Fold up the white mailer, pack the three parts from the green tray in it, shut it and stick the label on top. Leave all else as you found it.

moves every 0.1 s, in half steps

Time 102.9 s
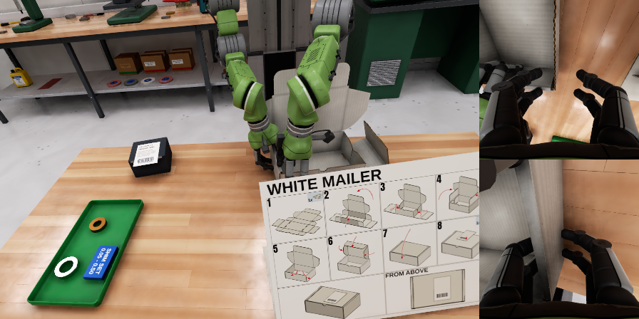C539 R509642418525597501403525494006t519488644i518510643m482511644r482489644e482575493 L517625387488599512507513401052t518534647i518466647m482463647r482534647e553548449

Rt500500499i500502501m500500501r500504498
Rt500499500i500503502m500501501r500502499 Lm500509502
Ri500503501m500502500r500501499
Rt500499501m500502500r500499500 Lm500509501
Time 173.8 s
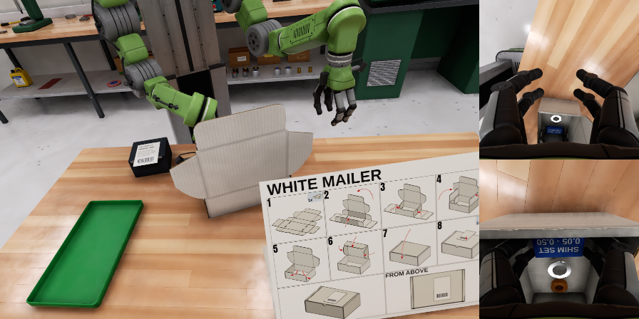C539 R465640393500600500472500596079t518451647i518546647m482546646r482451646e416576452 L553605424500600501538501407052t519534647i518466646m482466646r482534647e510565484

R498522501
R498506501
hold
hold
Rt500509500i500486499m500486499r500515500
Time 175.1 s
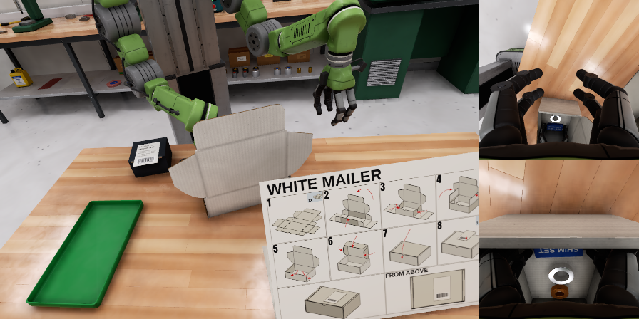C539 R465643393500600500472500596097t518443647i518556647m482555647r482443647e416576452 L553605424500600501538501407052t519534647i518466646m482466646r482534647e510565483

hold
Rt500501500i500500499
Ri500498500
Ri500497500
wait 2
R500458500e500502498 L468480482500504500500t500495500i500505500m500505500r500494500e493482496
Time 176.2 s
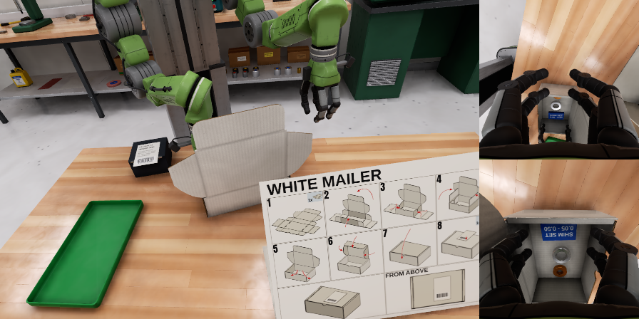C539 R464624392501600499472501596096t518444647i518556647m482556647r482443647e416577452 L538596414501600501531500405029t519522647i518477646m482477647r482523647e507556481

R468406488t500511500i500488500m500489500r500512500e509500488 L431456448500508502500t500499500i500501500m500501500r500498500e493454471
R458410485501502502500t500510500i500488500m500489500r500512500 L443460438500508502500t500497499i500503499m500504499r500496499
R453410480t500506500i500488500m500489500r500512500 L458468428t500489497i500515495m500515495r500485495
R450414477t500504500i500488500m500488500r500512500 L477484418498502501500t500500501i500500501m500500501r500501501
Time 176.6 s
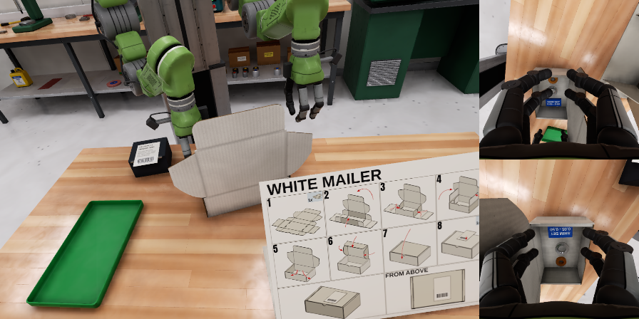C539 R456605389501600499473501596072t518455647i518543647m482544647r482456647e416571449 L526588401501600501527501404017t519517645i518483645m482484645r482515645e506548471

R452416471502502500500t500504500i500488500m500488500r500512500 L494498418t500497499i500505499m500505499r500494499
R466426456500502500500t500506500i500488500m500488500r500512500 L501502447t500506502i500492503m500492503r500509503
R480442439t500509500i500488500m500488500r500512500 L503500480
R498466425t500512500i500488500m500488500r500512500
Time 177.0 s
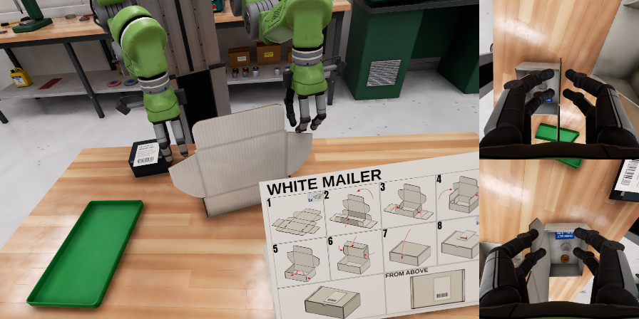C539 R448590379501600500474500596051t518462647i518530647m482530647r482470647e416555444 L525588389500600501526501404018t519518646i518483646m482484646r482516646e508546461

R512486420t500512500i500493500m500489500r500511500 Lm500497501
R511496447t500512500i500495500m500494500r500505500
Rt500506500m500498500
Rt500507498i500486496m500487496r500513496e498460510
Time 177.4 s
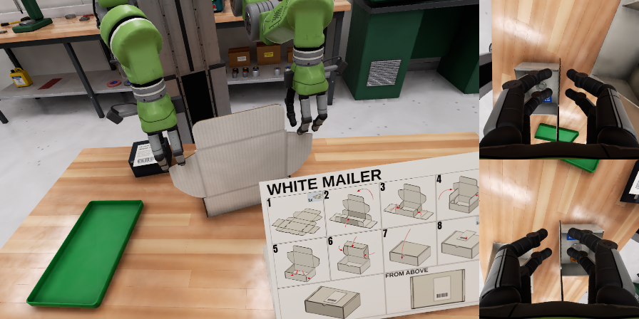C539 R449589368500600501474499596030t518476647i518522647m482521647r482479647e420553434 L526588389500600500526500404022t519519646i518481646m482481646r482519646e508547461

Rt500502500i500498500m500498500r500502500e497458512
Rt500504499i500495498m500495498r500505498
Rt500512497i500487495m500487495r500513495e498456508
R502498500t500502501i500503501m500504501r500496501 L502500500
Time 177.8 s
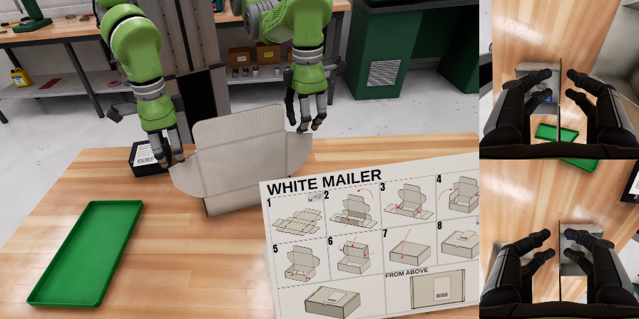C539 R449588369500600500474500596016t518482645i518513644m482513644r482487644e420553434 L525588389500600500526500404022t519519646i518481646m482481646r482519646e508547461

Rm500506502
R502498500t500495502
hold
R499498504
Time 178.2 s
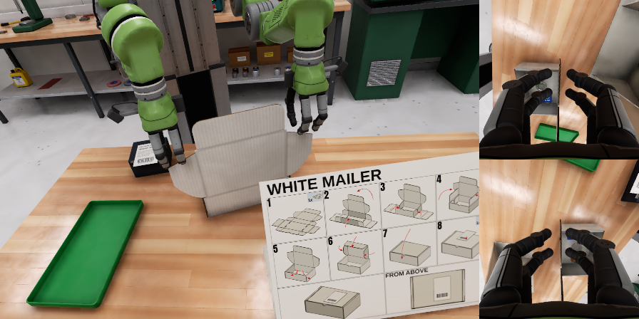C539 R450588368500600500474500596021t518481647i518518646m482518646r482482646e420553434 L526588389500600500526500404022t519519646i518481646m482481646r482519646e508547461

hold
R499510504 L500512502
R501532502 L500532500
R502548500e499522506 L499546498
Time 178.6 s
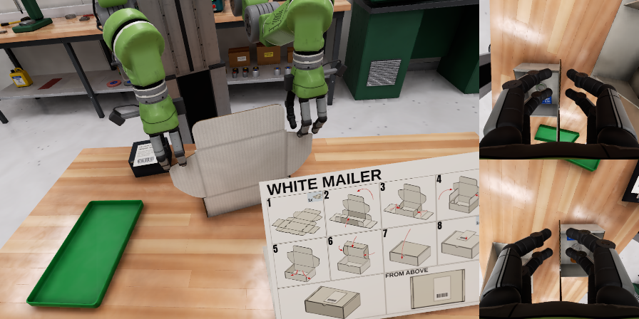C539 R450591369500600500474500596022t518481646i518519646m482519646r482481647e420556434 L526591389500600500526500404022t519519646i518481646m482481646r482519646e508548461

R502552500500502500500e498520508 L497552497500502500500e500516498
R501538502 L498540500
R501516502 L497518503
R500502502 L499502504
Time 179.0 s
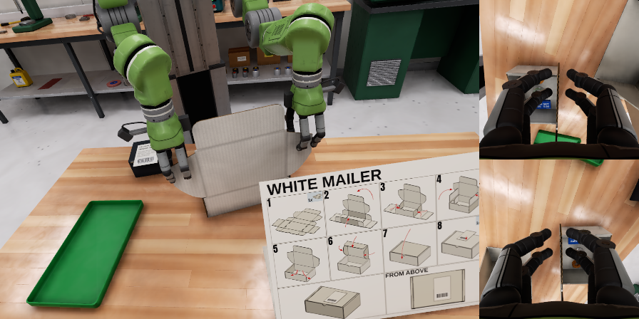C539 R450600368500600500474500597022t518481646i518519646m482519646r482481647e419559436 L525599388500600500525500403022t519519646i518481646m482481646r482519646e508551462

Re500498498 Le501510496
Rt500505500i500495500m500496500r500505500 Lt500496500i500504500m500505500r500496500
hold
Rt500505500i500495500m500495500r500505500 Lt500496500i500504500m500505500r500496500
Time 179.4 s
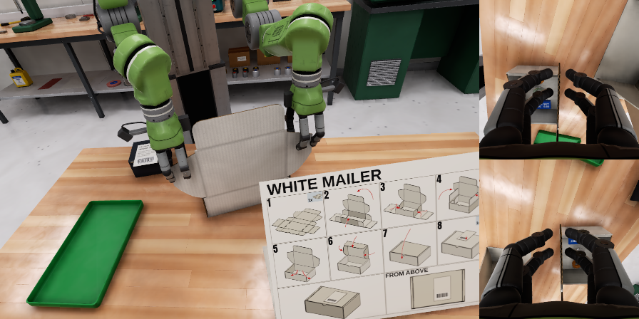C539 R450600368500600500475500597015t518484646i518516647m482516646r482484647e419559436 L525599388500600500525500403017t519516646i518483646m482484647r482517646e508553462

Rt500505500i500495500m500495500r500505500 Lt500496500i500504500m500505500r500496500
Rt500505500i500495500m500495500r500505500 Lt500496500i500504500m500505500r500496500
R499498504t500505500i500495500m500495500r500505500 Lt500496500i500504500m500505500r500496500
Rt500505500i500495500m500495500r500505500 Lt500496500i500504500m500505500r500495500
